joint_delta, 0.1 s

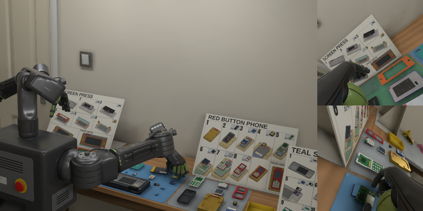R joints 95 26 -106 58 -106 106 -48, 586 -319 10, 0 0 -100, -22 -97 0, 22, tips 17 21 106, 17 73 108, 7 44 74, -10 40 66, -21 39 59. L joints 109 54 -72 108 81 -96 52, 472 235 246, 0 0 -100, -100 0 0, 96, tips 15 12 123, 21 -106 124, 4 -106 125, -13 -107 122, -28 -104 102. Torso joints 275. Base. Camera -855 -837 726, 89 39 -25, 41 -91 6

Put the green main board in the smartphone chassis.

R493501499502498494504501t500500500i500500499m500500499r500500500l500500500 B500500500
